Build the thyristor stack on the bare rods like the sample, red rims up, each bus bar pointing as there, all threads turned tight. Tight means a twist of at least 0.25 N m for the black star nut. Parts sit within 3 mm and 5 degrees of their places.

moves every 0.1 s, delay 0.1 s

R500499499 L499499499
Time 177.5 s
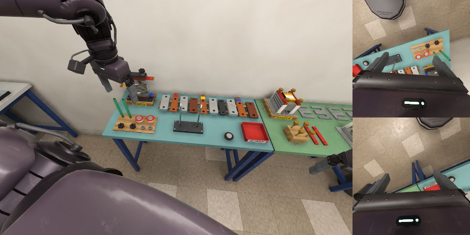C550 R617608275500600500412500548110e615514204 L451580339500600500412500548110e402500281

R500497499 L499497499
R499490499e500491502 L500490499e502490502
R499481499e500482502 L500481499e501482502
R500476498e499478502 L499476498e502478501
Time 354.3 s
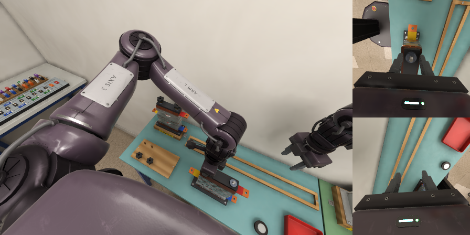C550 R611633300500600500502500400052e618534231 L531644295500600500548500588041e475541330

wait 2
L498487500e497490499
L496476501e492483499
L486476504500501500500
L474483508500501500512
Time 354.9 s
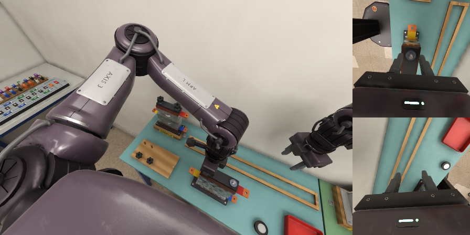C550 R611633300500600500502500400052e617534231 L530639296500600500548500588041e473536329

L462494514500501500500
L454504517500502500500
L452512518e454504504
L453517517500501500500e455506501
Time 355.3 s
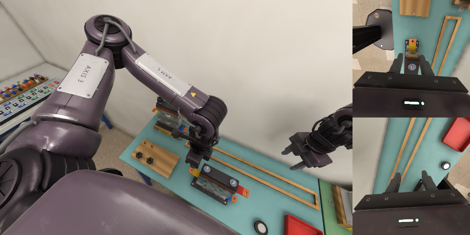C550 R611633300500600500502500400052e618534231 L516635302500600500550500586041e456534333

L455520516500502500500
L457523515500502500500e452521497
L458526515500502500500e452529493
L459528515e453531489
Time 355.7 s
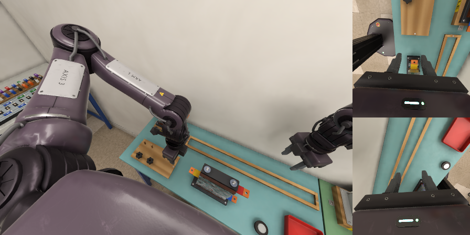C550 R611633300500600500502500400052e618534231 L496645309501600500552500585053e435540332

L460530514500501500500e455530485
Re499501504 L461532514500502500500e460527482
L463534514501502500500e465525479
L465534513501502500500
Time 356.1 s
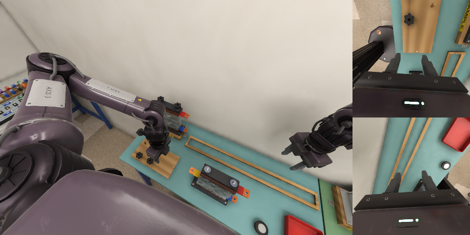C550 R612633300500600500502500400052e618534231 L479658316500600499554501584053e414553325

L468533511
L472532510500501500500e485512488
L478525507500501500500
L486516504501501500500
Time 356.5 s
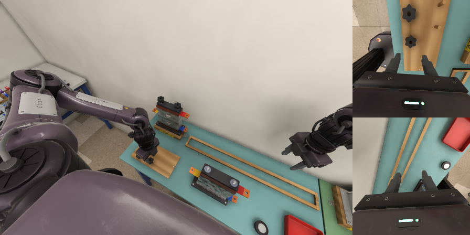C550 R612633300500600500502500400052e618534231 L464674322500600499556500583053e404560318

L494508502
hold
hold
hold
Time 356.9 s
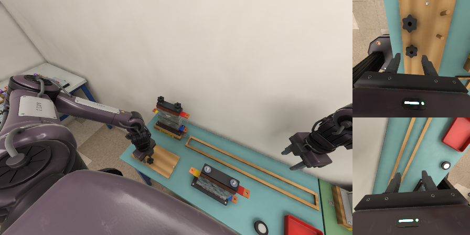C550 R612633300500600500502500400052e618534231 L460679323500600500557500582053e403561316

hold
hold
L501499498
hold
L501499498
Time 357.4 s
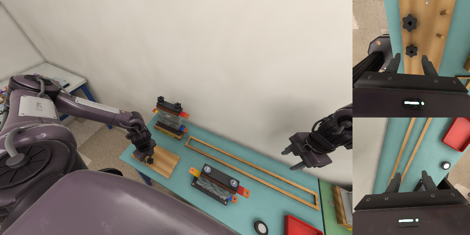C550 R612633300500600500502500400052e618534231 L461678323500600500557500582053e403561316

hold
hold
hold
L500509500500499500500
L500518500500497500500
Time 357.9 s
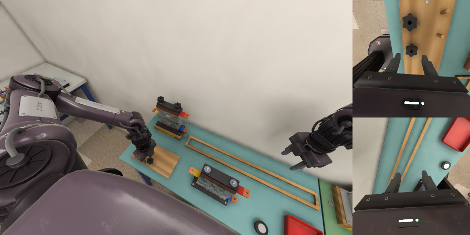C550 R612633300500600500502500400052e618534231 L461678323500600500557500582053e403561317

L500521499
L500520499
L500517499
L500512499e506510502
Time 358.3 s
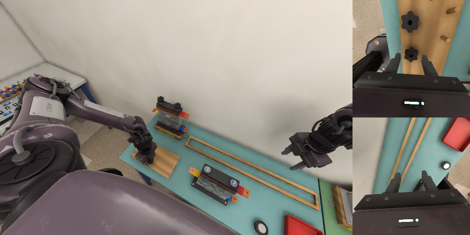C550 R612633300500600500502500400052e618534231 L461687323500600500555500584053e407565319

L500506499e502507500
hold
hold
L500499499500500500460
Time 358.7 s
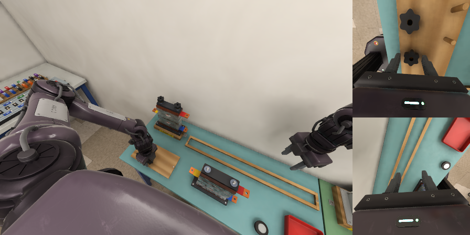C550 R612633300500600500502500400052e618534231 L461691323500600500555500584053e408567319

L500499499500500500460
L500500500500500500460
L500500500500500500460
L500499499500500500460
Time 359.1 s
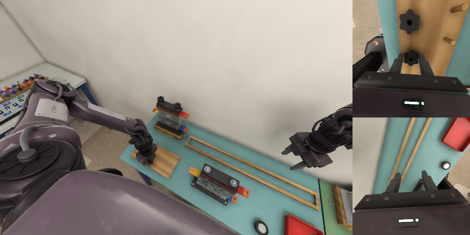C550 R612633300500600500502500400052e618534231 L461691323500600500555500584039e408567319

hold
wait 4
L499490499
L501478498
L507466496500497500500
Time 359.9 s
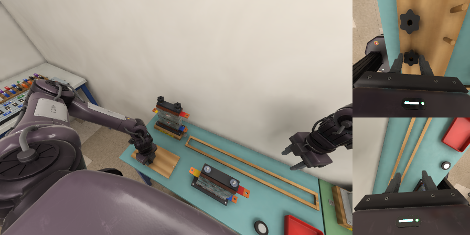C550 R612633300500600500502500400052e618534231 L461689323500600500555500584039e407566319

L514458493500493500500
L524457489500491500500
L532459486500490501500
L537462484500490501500
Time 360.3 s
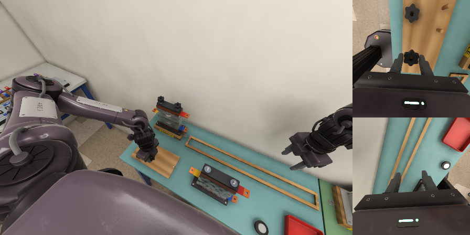C550 R612633300500600500502500400052e619534231 L467672320501600500547500588039e404562318

L539464484500490500500e532494522
L540465483500490500500e539493523
L541467482499490500500e544489523
L542469481499490500500e552477523
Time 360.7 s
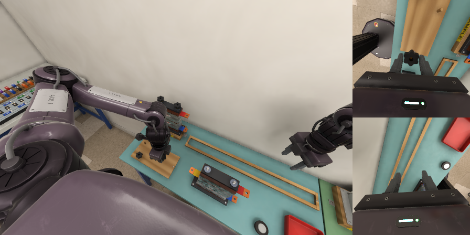C550 R612633300500600500502500400052e618534231 L484656314500600501533499594039e417559326

Re499501503 L543469481500489500500e558467519
L543470481500489500500e560463511
L543471481500490500500e557466504
L544472481500490500500e554469498
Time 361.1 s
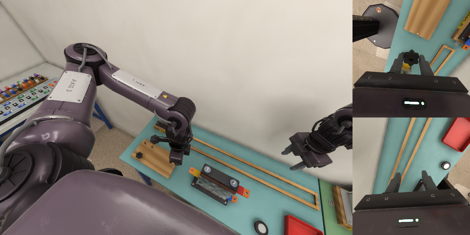C550 R611633300500600500502500400052e618534231 L503642306500600500518500598039e441546334

L544474481499489499500e551472492
L545475481499489499500e548471487
L545476481500490500500e547478485
L546478480500490500500e545488484
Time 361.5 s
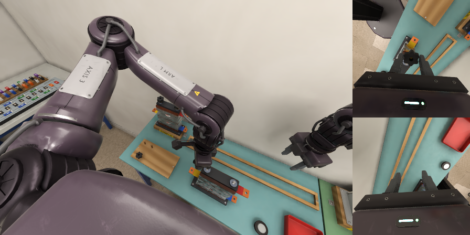C550 R611633300500600500502500400052e618534231 L523631298500600500502500600039e464533331

L547481479500490499500e543493482
L547485480500490499500e542489477
L546491480500490499500e542491474
L540504483500491499500e537503478
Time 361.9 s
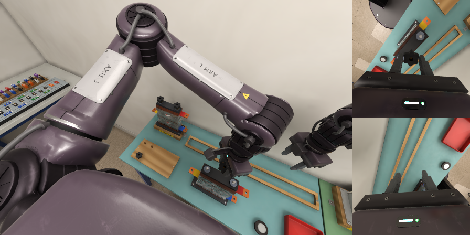C550 R611633300500600500502500400052e617534231 L544622289499600500486500599039e484527322

L530516487500492499500
L516521493500495499500
L504520498500498499500
L498512500
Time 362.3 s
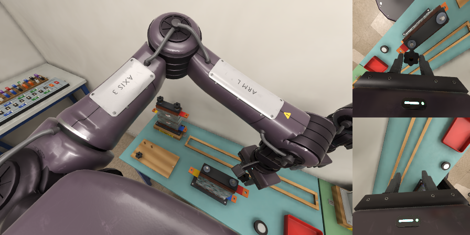C550 R611633300500600500502500400052e617534232 L558628283500600500475500597039e497530315

L497504500500500500500
hold
hold
hold
